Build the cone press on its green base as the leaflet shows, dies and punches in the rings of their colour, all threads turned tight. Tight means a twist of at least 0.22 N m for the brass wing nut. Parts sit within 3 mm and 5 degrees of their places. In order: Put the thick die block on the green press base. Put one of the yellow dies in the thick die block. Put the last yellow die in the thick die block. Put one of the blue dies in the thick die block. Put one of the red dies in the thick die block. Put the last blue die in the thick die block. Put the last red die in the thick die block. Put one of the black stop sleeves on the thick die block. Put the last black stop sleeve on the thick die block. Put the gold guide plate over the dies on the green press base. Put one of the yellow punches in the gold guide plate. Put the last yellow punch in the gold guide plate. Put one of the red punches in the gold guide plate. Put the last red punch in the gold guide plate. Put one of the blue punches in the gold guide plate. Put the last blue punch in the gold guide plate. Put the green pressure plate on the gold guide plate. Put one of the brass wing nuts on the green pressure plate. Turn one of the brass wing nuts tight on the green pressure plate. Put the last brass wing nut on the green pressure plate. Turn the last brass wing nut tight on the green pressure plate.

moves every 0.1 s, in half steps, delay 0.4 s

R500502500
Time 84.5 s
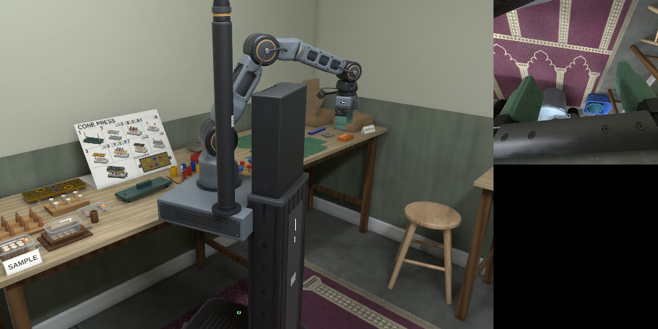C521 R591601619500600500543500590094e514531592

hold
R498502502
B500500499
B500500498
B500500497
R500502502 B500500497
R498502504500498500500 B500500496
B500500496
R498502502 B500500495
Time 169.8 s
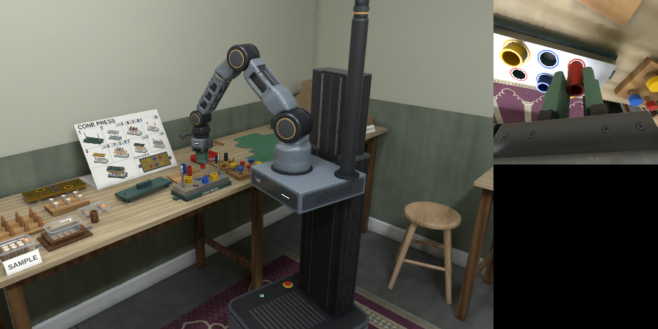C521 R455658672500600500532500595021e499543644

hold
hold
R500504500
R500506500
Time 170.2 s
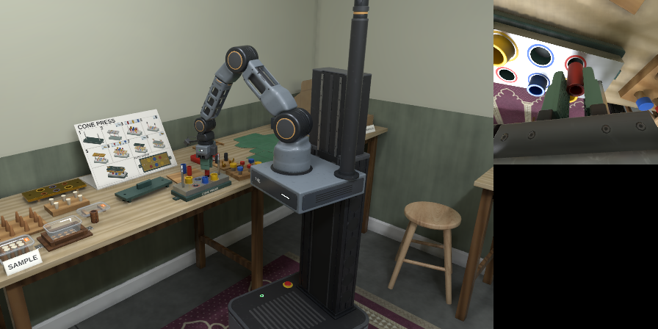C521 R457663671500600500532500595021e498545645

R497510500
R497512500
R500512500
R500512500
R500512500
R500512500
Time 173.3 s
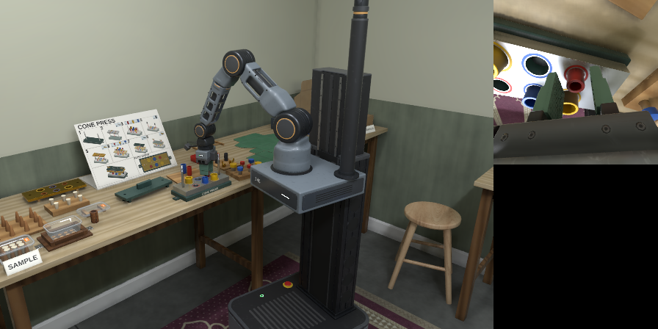C521 R457668671500600500532500595036e496548647

R418494581500528500500
R418498581500528500500
R422504576500524500500
R435510560500518500500
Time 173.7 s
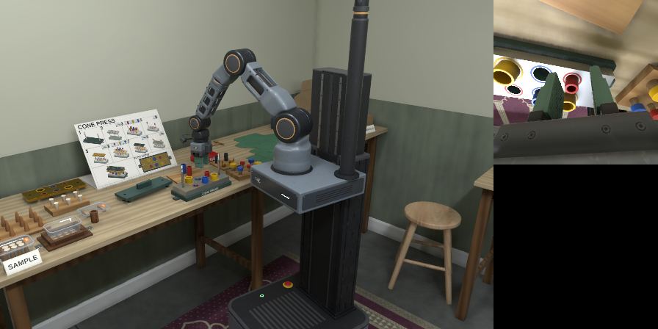C521 R449662678500600500539500592036e495549648

R455514543501510502500
R474514525501506502500
hold
hold
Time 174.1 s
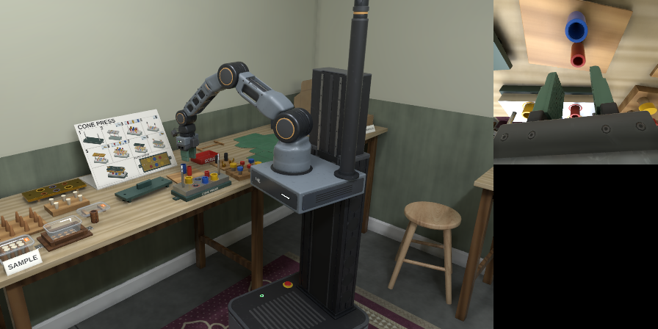C521 R433661695500600500556500583036e489563655

hold
R500518500
R501534502
R501544502
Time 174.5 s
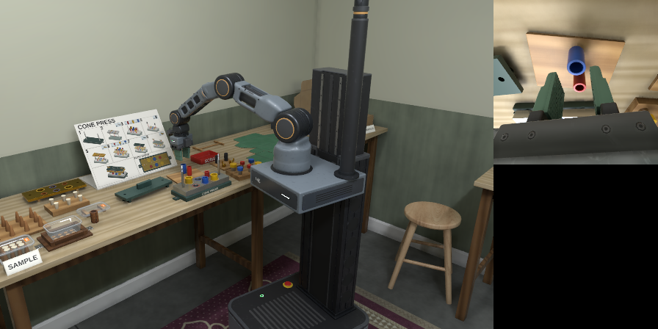C521 R426663701500600500560500580036e486572658

R501542502
R500534500
R500526500
hold
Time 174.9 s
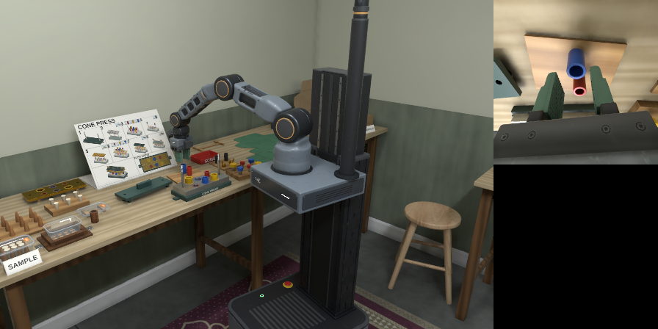C521 R426666701500600500560500580036e485574658

R500506500
hold
hold
R500502500500500500464
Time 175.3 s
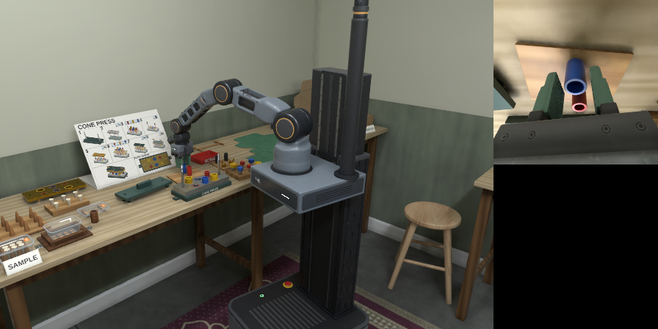C521 R426672701500600500560500580036e484578659

hold
hold
hold
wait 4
R500494500
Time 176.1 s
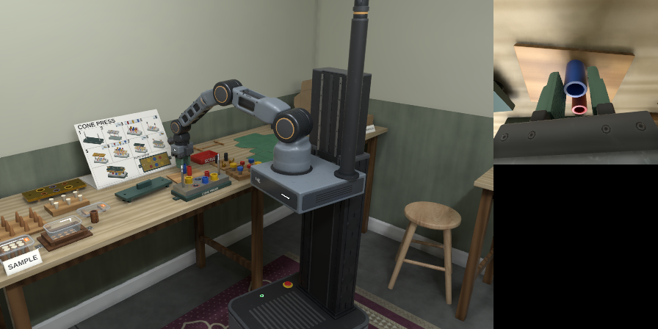C521 R426673701500600500560500580026e484579659

R500480500
R500462497
R500444497
R506420488500502500500
R516398472500504500500
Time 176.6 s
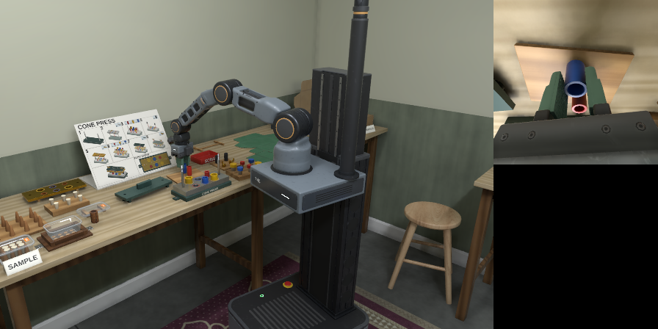C521 R426672701500600500560500580026e484578659

R530400447500506500500
R545428417499506498500
R556472396499506498500
R564512387499506498500
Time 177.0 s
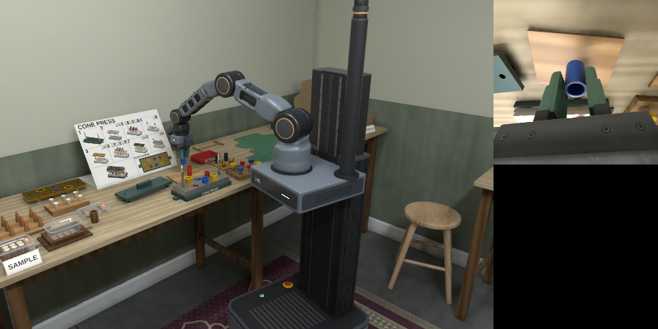C521 R427658700500600500561500579026e486570657

R562546391499506498500
R555568402499506498500
R542574424
R526564452500502500500
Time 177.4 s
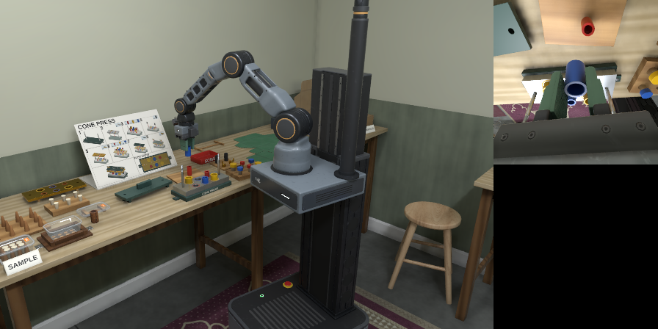C521 R437646682500600501564500577026e494549647

R513544477500502500500
hold
R502506499
R500502500
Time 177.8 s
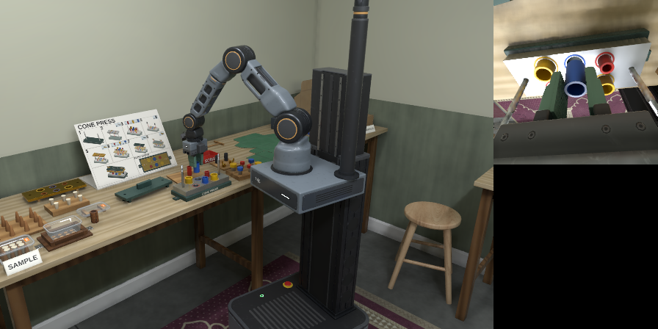C521 R448659664500600500567500575026e496544640

hold
hold
R500506500
R500512500
R500514500
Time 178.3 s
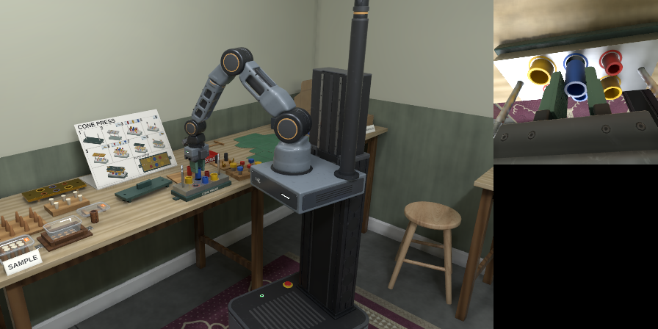C521 R449663662500600500567500574026e494546640

R500512500
R500510500
R500512500
R498512501
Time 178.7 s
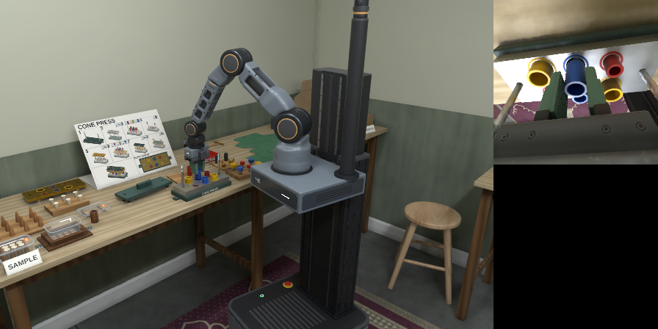C521 R449664662500600500567500574026e493547640

R500512500
R500512500
R500512500
R500512500
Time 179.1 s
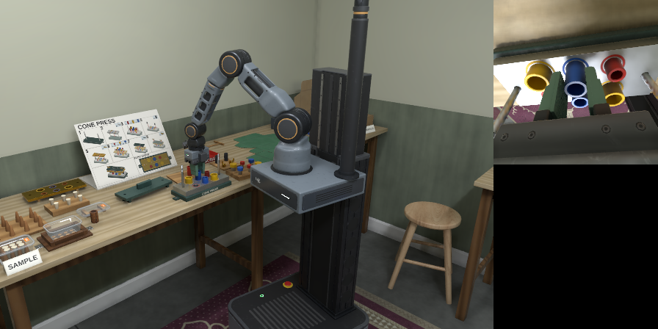C521 R449666662500600500567500574026e492548641

R500512500
R500512500
R500510500
hold
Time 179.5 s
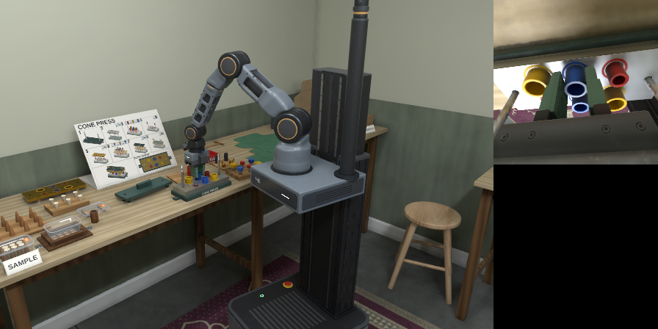C521 R448668662500600500567500574026e491549641

hold
R500504500500500500510
R500504500500500500509
hold
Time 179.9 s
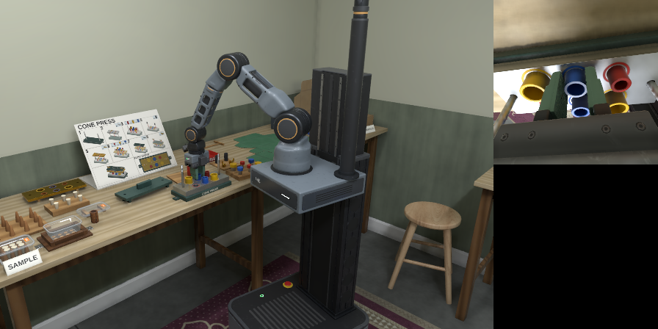C521 R448670662500600500567500574026e490551642

hold
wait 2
R500500500
hold
R500498500
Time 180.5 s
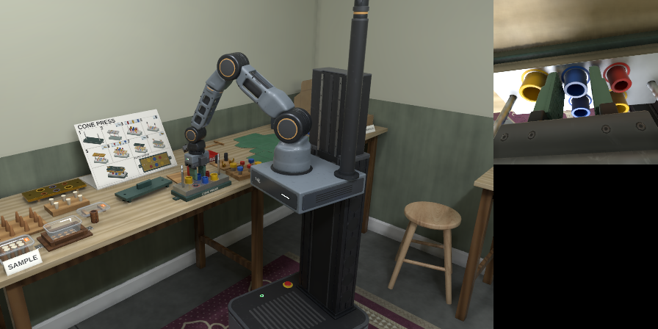C521 R449670662500600500567500574035e490551642

R500484500
R500468503
R492464519500498500500
R482470542500496500500
R466478574500494500500
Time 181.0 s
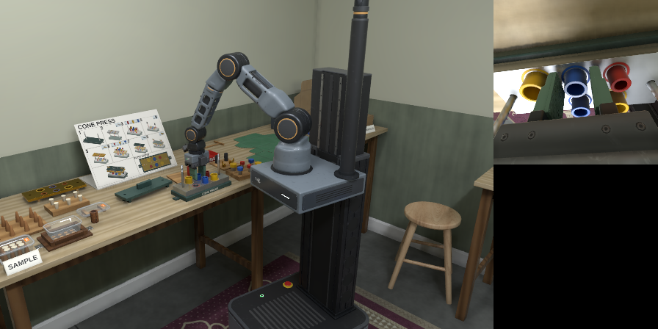C521 R448670662500600500567500574035e490551642

R456486600500492500500
R453494610500490500500
R454502604500490500500
R466510580500492500500
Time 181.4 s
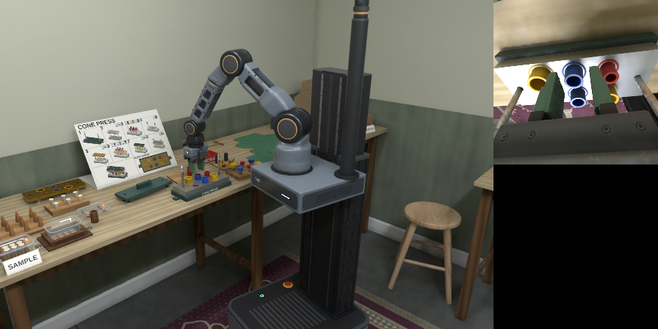C521 R447663666500600500566500575035e493548642

R476516554
R488512527
hold
hold
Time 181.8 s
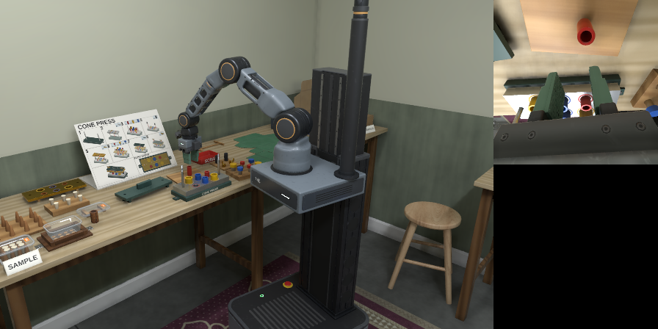C521 R437661687500600500561500579035e490557652

hold
R499518498500500500496
R500534497
R502544499
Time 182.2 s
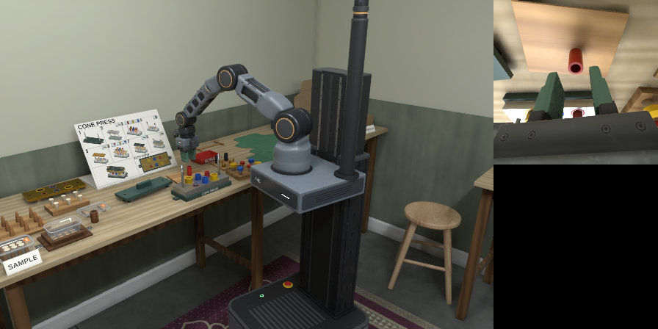C521 R434663695500600500560500580035e489563655

R500544500
R500536500
R500526500
hold
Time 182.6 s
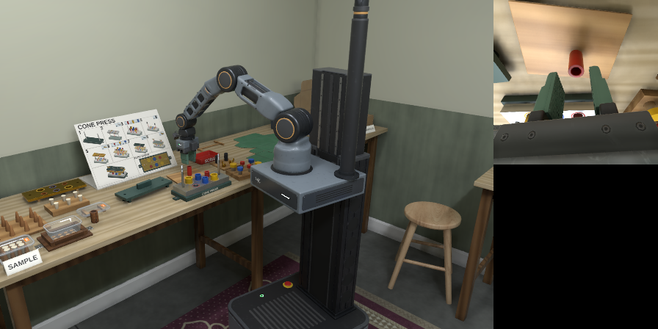C521 R434666694500600500560500580035e488565656

R500506500
hold
hold
R500502500500500500469
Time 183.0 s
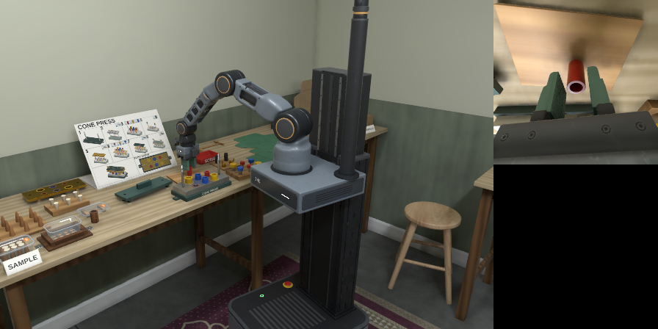C521 R434673694500600500560500580031e486569657

hold
hold
hold
hold
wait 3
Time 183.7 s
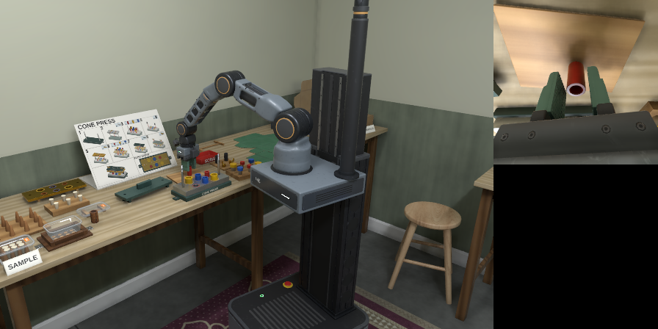C521 R434673694500600500560500580028e486570657

R500494500
R500480500
R502464496
R503450488500498500500
R509438465500494500500
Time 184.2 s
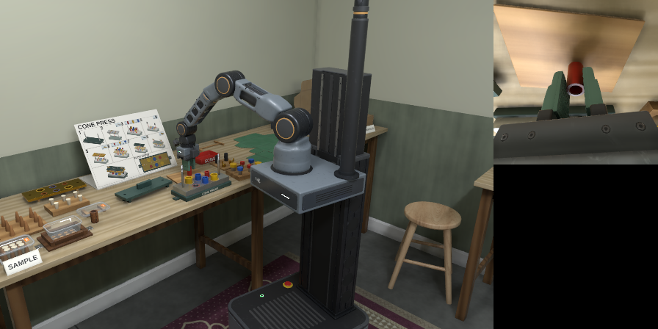C521 R434673694500600500560500580021e486570657

R518432435500492500500
R526438406500490500500
R531454387500488500500
R533474376499486498500
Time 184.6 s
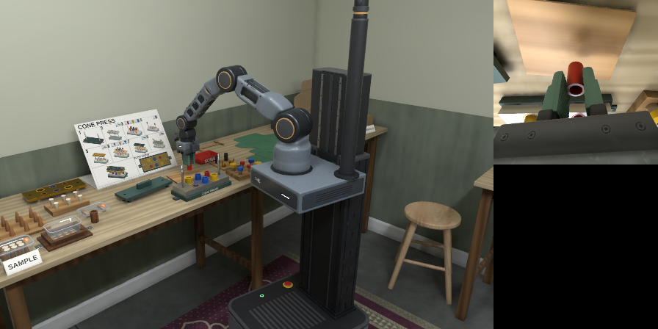C521 R435665693500600500559500581021e488564656

R535494372499486498500
R534514377499488498500
R531536390500490500500
R524550416500492500500
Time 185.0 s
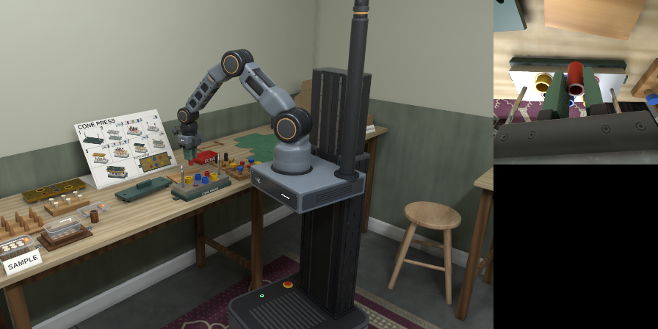C521 R440653673500600501553500585021e494548644

R513554452
R505542481497498500500
hold
R500506497
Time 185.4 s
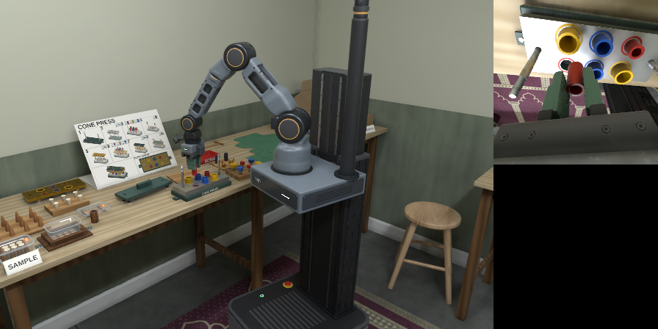C521 R447657649500600501545499589021e496541633

hold
R500502500
R498504501
R500508500
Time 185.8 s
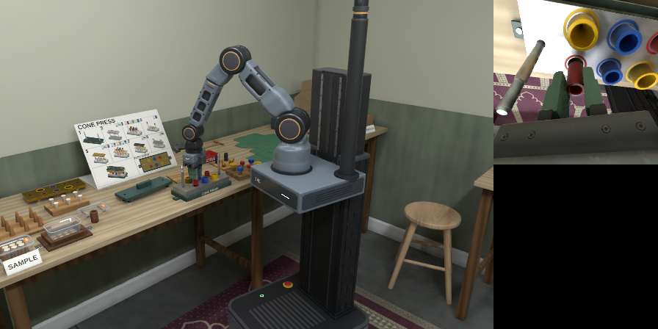C521 R448663645500600500544500590021e493544631

R500510500
R500512500
R500512500
R500512500
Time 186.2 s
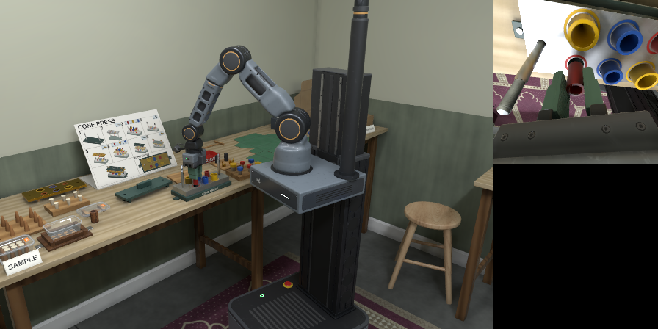C521 R448664645500600500544500590021e492544631

R500512500
R500512500
R500512500
R500512500
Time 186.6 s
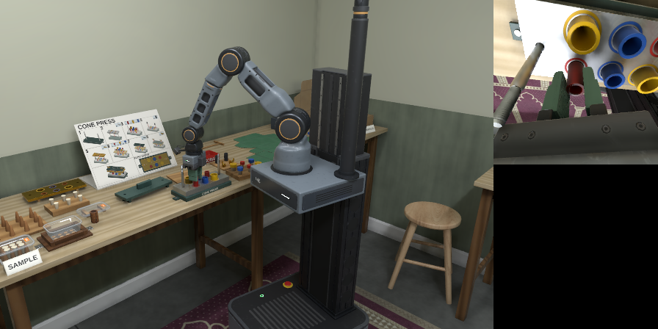C521 R448665645500600500544500590021e491545632

R500512500
R500512500
R500512500
R500512500
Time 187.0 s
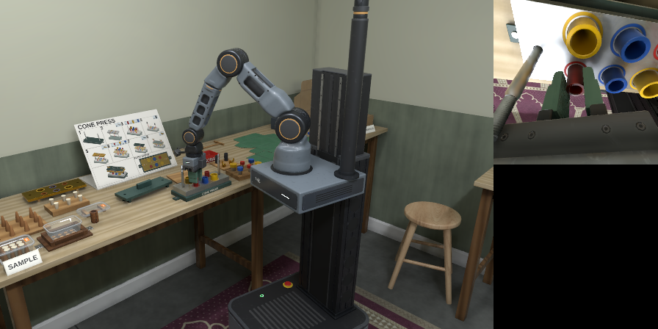C521 R448668645500600500544500590021e490546632

R500510500
hold
hold
R500504500500500500510
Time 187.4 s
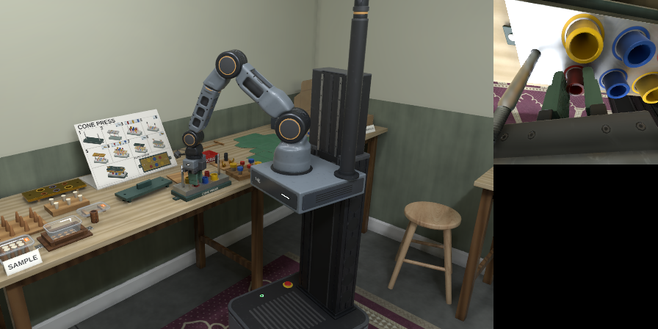C521 R448670645500600500544500590021e489548632

R500502500500500500509
hold
hold
hold
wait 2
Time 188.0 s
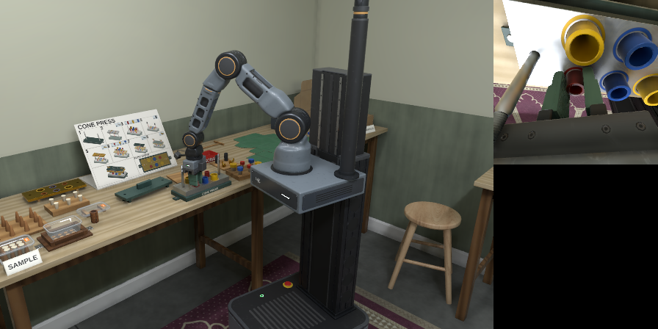C521 R448670645500600500544500590021e488548633

hold
R500498500
R500484500
R501464502
R501446512500496497500
R506438528498492494500
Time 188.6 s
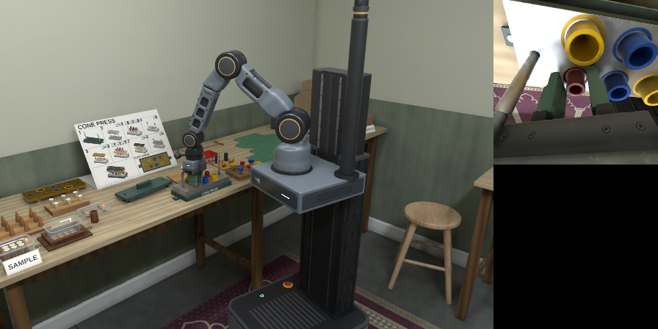C521 R448670645500600500544500590030e488548633

R511440567495486491500
R518450602495480486500
R521472625494476482500
R524490633493472478500
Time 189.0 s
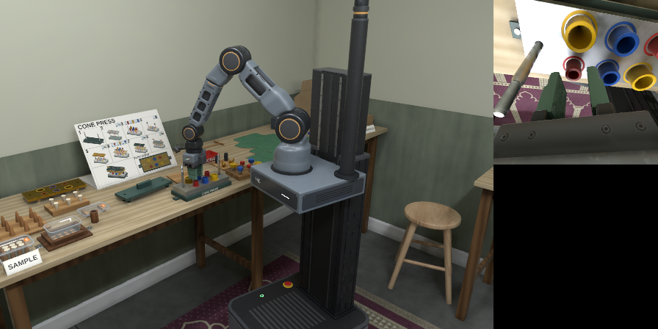C521 R449662646501600500542500591030e492544632

R525504637496468475500
R525510637498468474500
R525518637498468474500
R525524637499468476500
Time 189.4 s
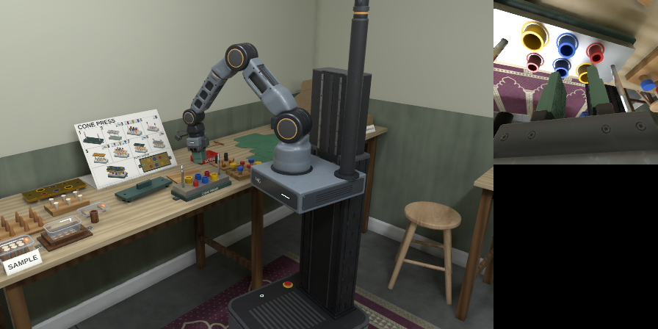C521 R453652671514599496526500597030e497544643

R525530637502468476500
R524532636503470478500
R522534630502474480500
R519536617503480485500
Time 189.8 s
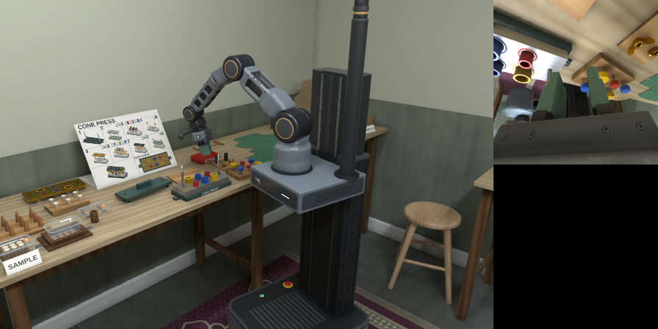C521 R457654696530595498506500600030e495554654

R515536587504486489500
R508532559504492495500
R503520530503496498500
R501510512502498499500
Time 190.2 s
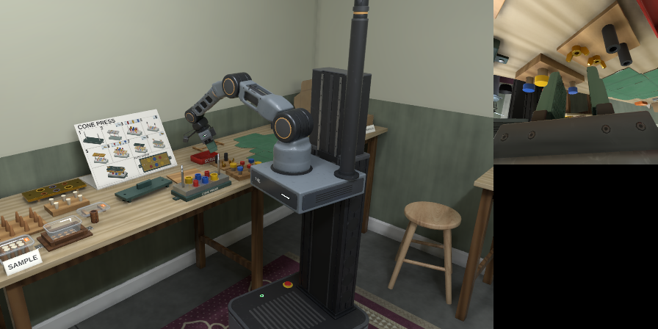C521 R462659723543590505487500599030e493573667

hold
hold
R493508501
R488516501
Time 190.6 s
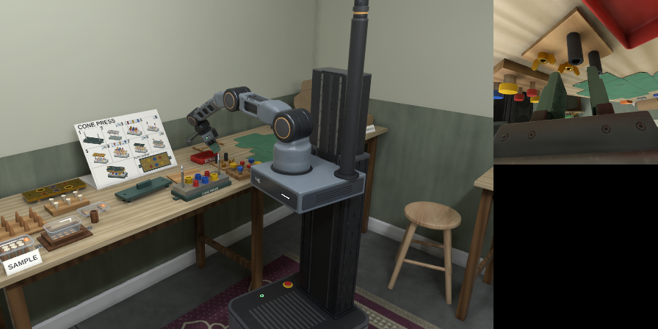C521 R464664734546588509482500598030e493588672

R491524502
R496530501
R500534500
R500540500
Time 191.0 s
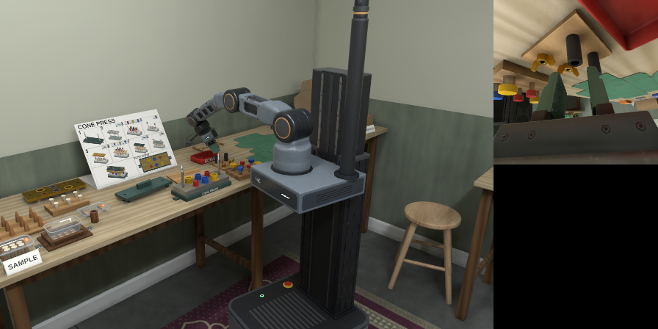C521 R463665734546588509481499598030e493589672

R501532502
R500524500
R500512500
hold
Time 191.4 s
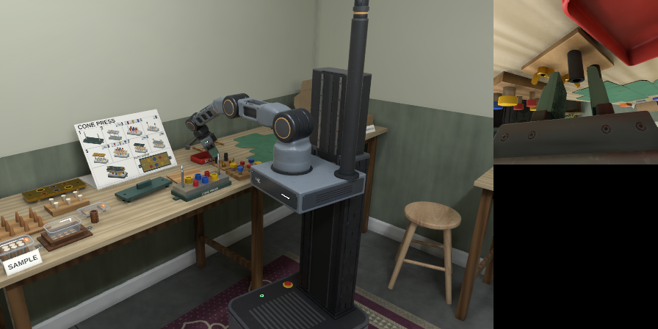C521 R462671734546588509481499598030e492595672

hold
R500502500500500500470
hold
hold
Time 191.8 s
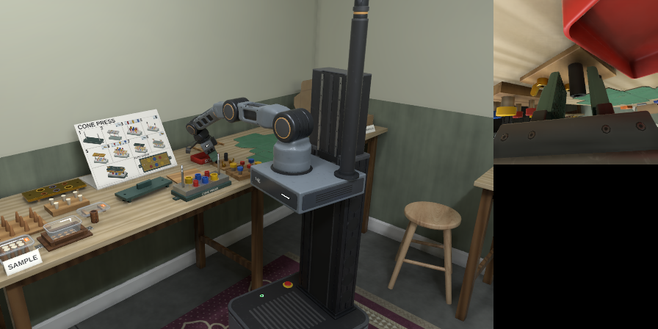C521 R462675734546588509481499598030e492599673

hold
hold
hold
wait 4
R500498500
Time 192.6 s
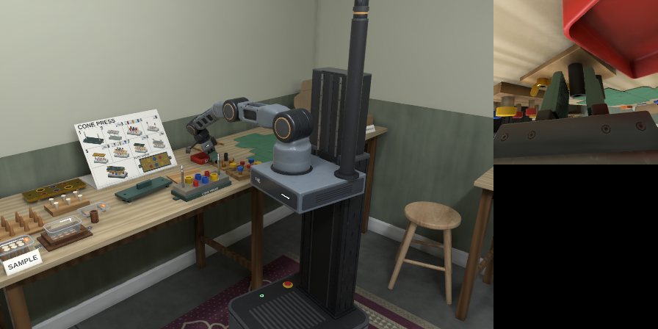C521 R462675734546588509481499598019e492599673

R500480500
R499458498
R495442486
R487436467500502500500
R477432437500504500500
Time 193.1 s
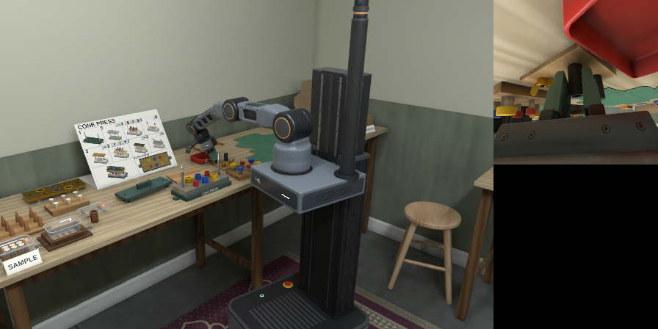C521 R462674734546588509481499598018e492599673

R467434409500504500500
R464440391499506498500
R461448384499508498500
R460456379497508500500
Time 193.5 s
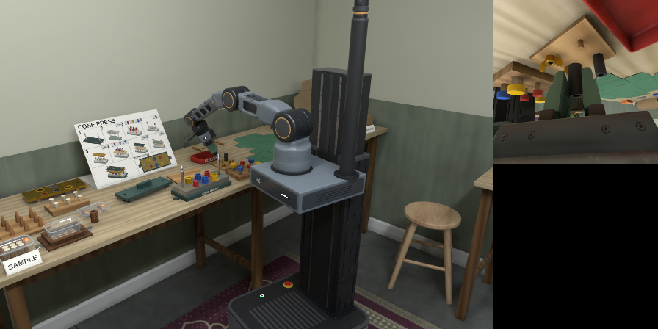C521 R460662730546588509482499598018e492587671

R459462378498508501500
R457466376500508500500
R457470376499508498500
R456474375497508500500
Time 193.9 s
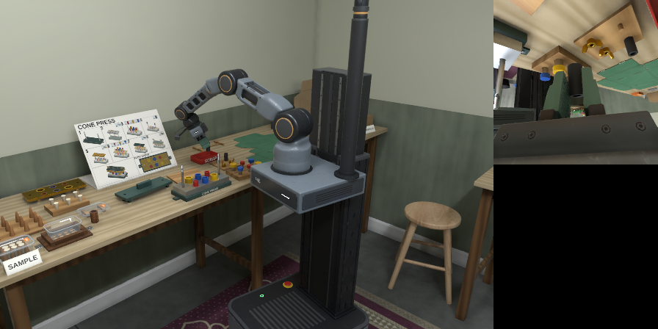C521 R452648704547588507487499599018e488565657

R456476375498508501500
R456480372500508500500
R458486373499508498500
R458492381497506500500
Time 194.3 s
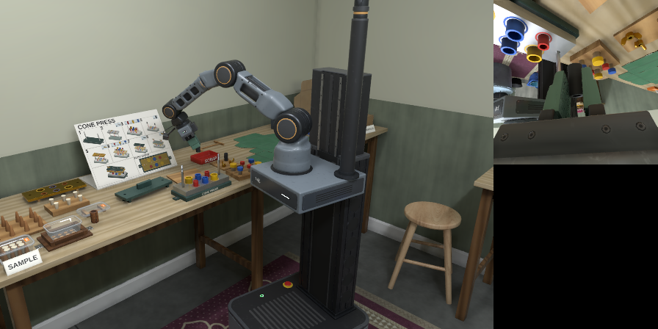C521 R445642682547588505491499600018e487558647

R461500391498506501500
R471512416
R481522446
R492518476
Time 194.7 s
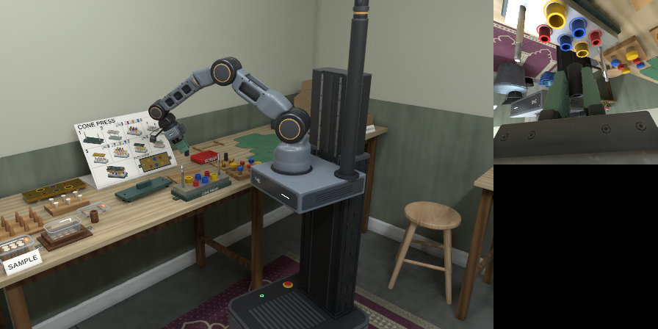C521 R436638656547588502497499600018e484554635

hold
hold
R500502500
hold
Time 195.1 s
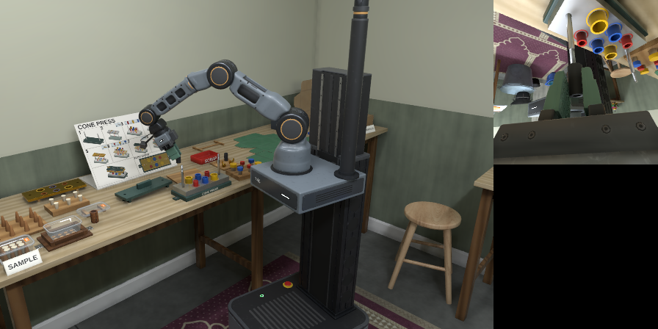C521 R431640641547588501498499600018e481556627

R504504499
R508504501
R511504501
R510504500
R510506500
R510506500
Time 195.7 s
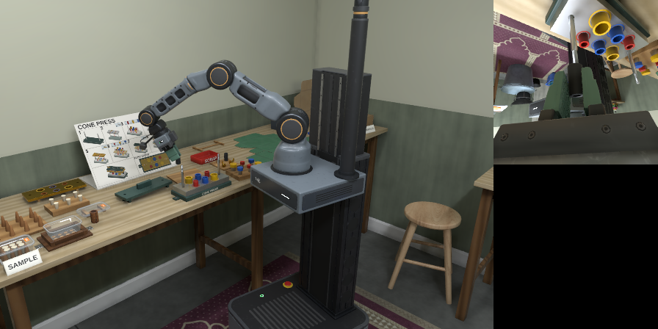C521 R431640640547588501499499600018e480556627

R507508499
R503512500
R500514500
R500514500
